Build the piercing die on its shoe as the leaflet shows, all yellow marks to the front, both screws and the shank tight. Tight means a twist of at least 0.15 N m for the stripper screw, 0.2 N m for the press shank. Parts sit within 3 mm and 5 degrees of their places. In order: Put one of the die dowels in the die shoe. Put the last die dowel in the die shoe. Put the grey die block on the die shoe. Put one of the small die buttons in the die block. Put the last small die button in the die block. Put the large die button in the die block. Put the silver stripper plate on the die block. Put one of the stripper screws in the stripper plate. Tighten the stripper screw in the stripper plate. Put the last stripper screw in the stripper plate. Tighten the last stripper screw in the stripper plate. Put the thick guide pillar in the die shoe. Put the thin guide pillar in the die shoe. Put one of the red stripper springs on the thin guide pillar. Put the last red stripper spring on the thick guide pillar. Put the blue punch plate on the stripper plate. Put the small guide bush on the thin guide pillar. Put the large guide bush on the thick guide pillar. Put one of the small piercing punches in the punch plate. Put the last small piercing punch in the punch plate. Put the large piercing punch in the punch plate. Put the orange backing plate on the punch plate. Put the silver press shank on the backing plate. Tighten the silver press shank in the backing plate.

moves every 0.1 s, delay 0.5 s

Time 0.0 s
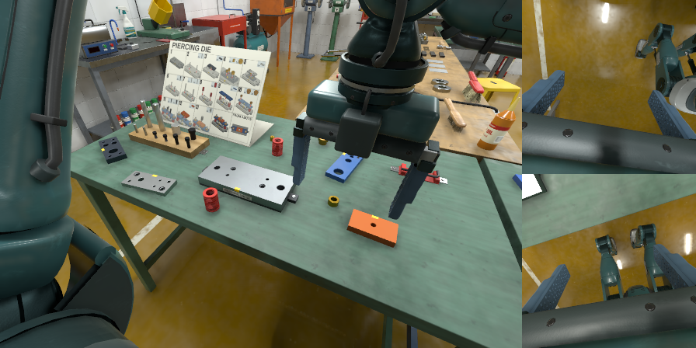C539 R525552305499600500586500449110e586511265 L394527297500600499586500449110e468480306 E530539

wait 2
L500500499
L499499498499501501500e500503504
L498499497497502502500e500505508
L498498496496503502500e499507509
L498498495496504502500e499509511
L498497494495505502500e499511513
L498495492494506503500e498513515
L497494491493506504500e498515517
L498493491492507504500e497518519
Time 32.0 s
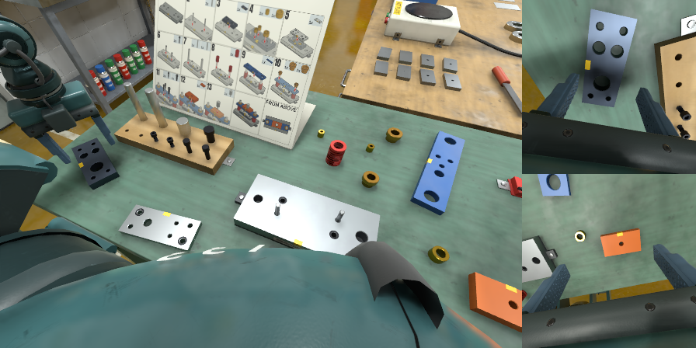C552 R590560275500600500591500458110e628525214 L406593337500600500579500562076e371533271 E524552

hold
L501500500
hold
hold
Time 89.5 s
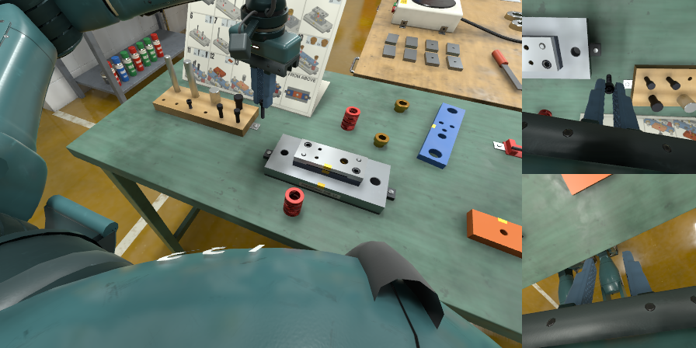C552 R587568266500600500578500438036e629531207 L503572347499600500412500548012e432527335 E524552

L535499476500466500500e535490497
L535501476500466499500
L534504477500466499500
L532508479500468499500
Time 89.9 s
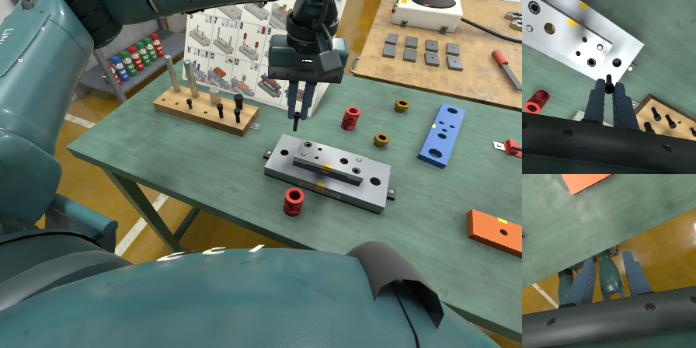C552 R587568267500600500578500438036e629531207 L519571336500600500400500498012e446525336 E524552

L523513485500475499500
L514516491500484499500
L506511496500492499500
hold
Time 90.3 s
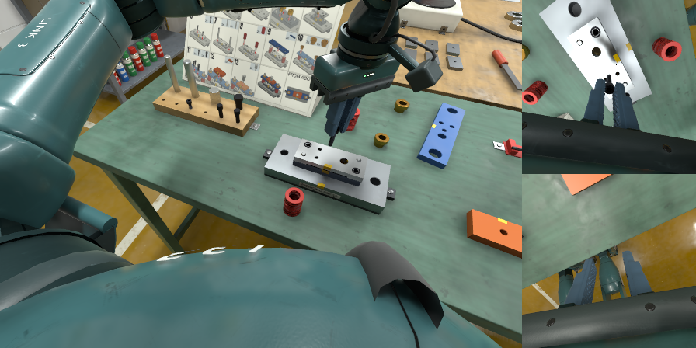C552 R587568267500600500578500438036e629531207 L534572325500600500414500448012e462522334 E524552

hold
hold
hold
hold
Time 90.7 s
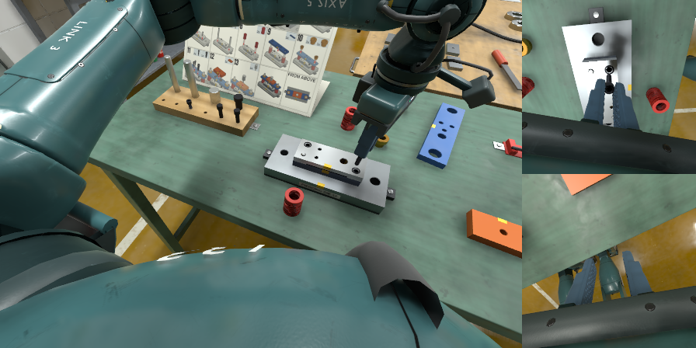C552 R587568266500600500578500438036e629531207 L543577319500600500435500424012e470523333 E524552

L499500500
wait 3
L500501500
L500503500
L500504499
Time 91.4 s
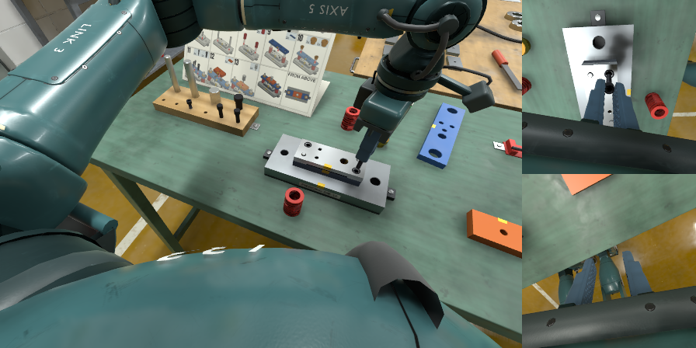C552 R587568267500600500578500438036e629531207 L543578319500600500436500423012e469523333 E524552

L500504499
L500505500
L500505500
L500505500
L500505500
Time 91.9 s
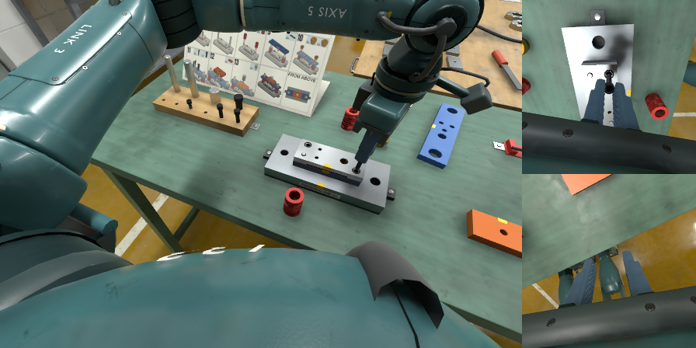C552 R587568266500600500578500438036e629531207 L543579319500600500436500423012e469524333 E524552

L500505500
L500505500
L500505500
L500504500
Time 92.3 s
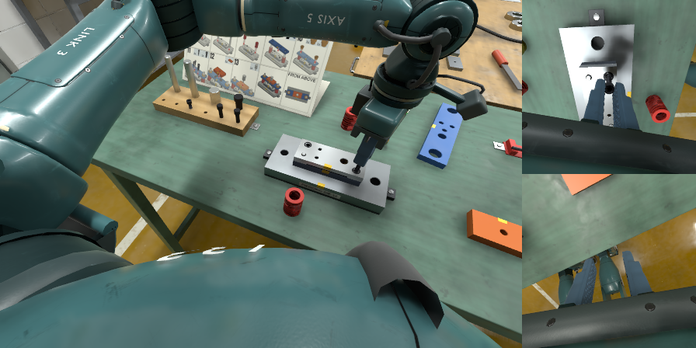C552 R587568267500600500578500438036e629531207 L543581319500600500436500423012e469525333 E524552

L500504500
L500505500
L500506500
L500505500
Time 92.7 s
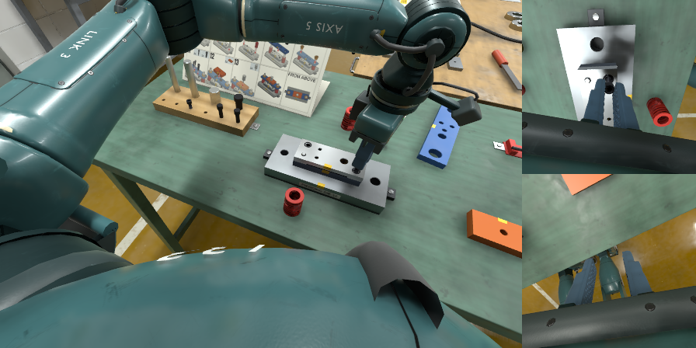C552 R587568267500600500578500438036e629531207 L543583319500600500436500423012e469526333 E524552

L500505500
L500505500
L500503499
L500502499
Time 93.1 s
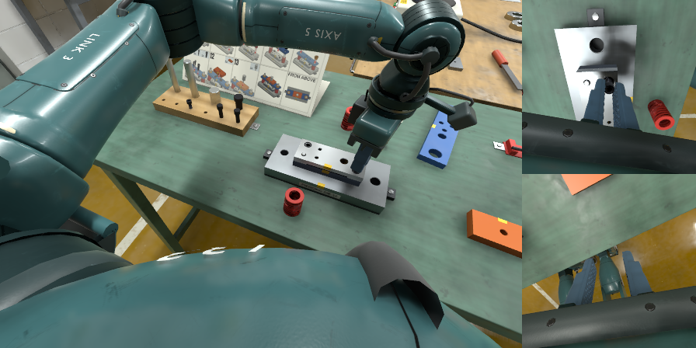C552 R587568267500600500578500438036e629531207 L543585319500600500436500423012e469527333 E524552

hold
hold
L500502499500513501500
L500502499500528501500
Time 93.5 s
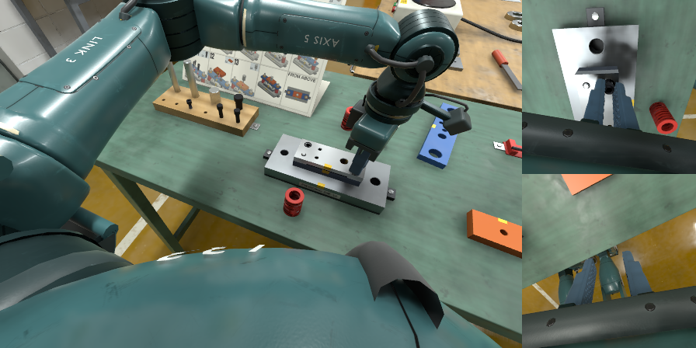C552 R587568267500600500578500438036e629531207 L543587319500600500436500423012e469528333 E524552

L500502499500541501500
L500502499499551501500
L500502499499555501500
L500502499500556501500
L500502499500557501500
L500502499499557501500
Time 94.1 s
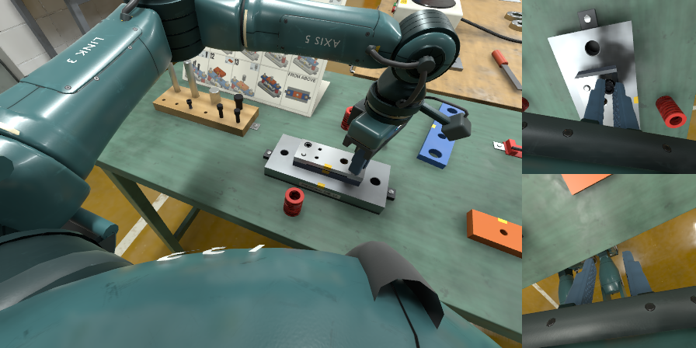C552 R587568267500600500578500438036e629531207 L543587319500600500417500444012e470529333 E524552

L500502499499556501500
L500502499500556501500
L500502498500556501500
L500502498500556501500
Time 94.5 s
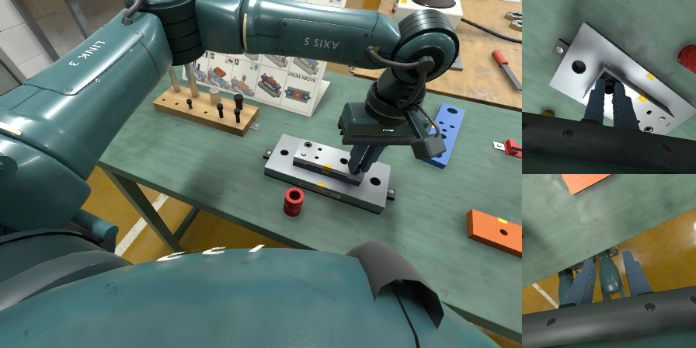C552 R587568267500600500578500438036e629531207 L543587319500600500403500523012e470530334 E524552

L500502498500557501500
L500502498500557501500
L500502498500556502500
L500502498499556502500
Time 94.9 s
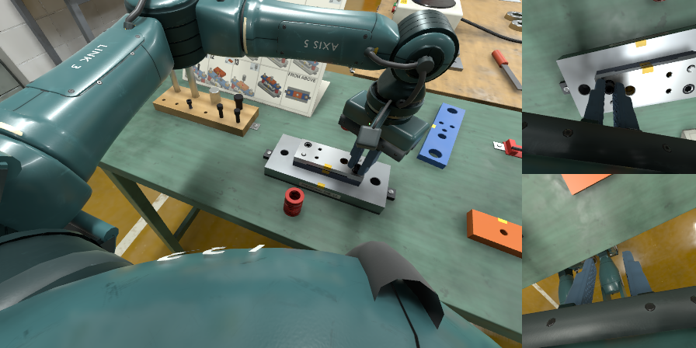C552 R587568267500600500578500438036e629531207 L543587319500600500452500588012e470531334 E524552

L500502498499556501500
L500502498499557501500
L500502498499556501500
L500502498499556501500
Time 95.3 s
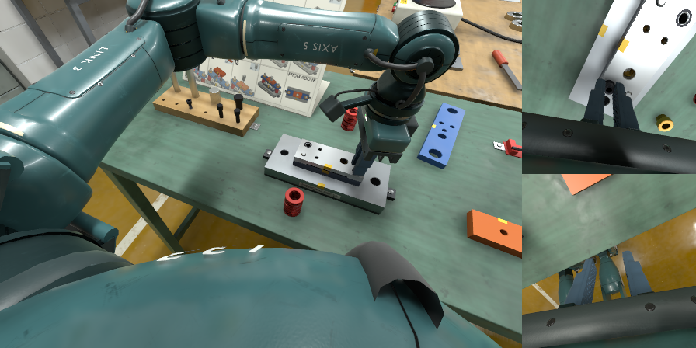C552 R587568266500600500578500438036e629531207 L543587319501600501535499594012e470532334 E524552

L500502498499557501500
L500502498500557502500
L500502498500556502500
L500502498499556501500
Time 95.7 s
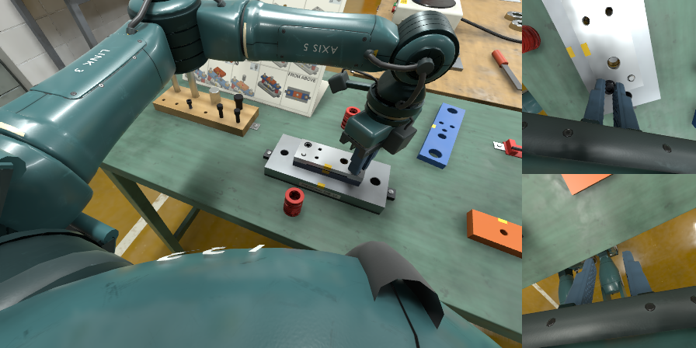C552 R587568266500600500578500438036e629531207 L543587319500600501593499536012e470533334 E524552

L500502498499557501500
L500502499500555501500
L500502499500546501500
L500502499500534501500
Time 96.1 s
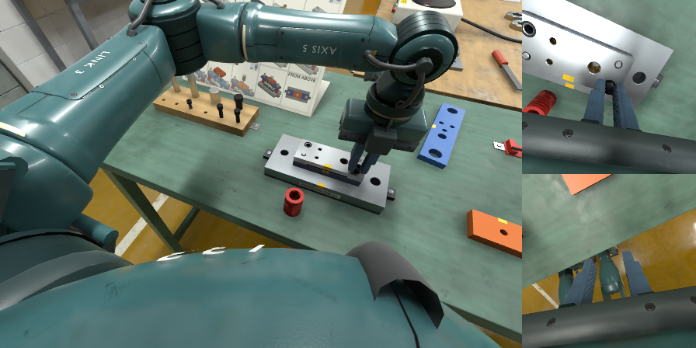C552 R587568266500600500578500438036e629531207 L543587319500600501589500454012e470534334 E524552

L500502499500519501500
hold
hold
L500500500500500500500
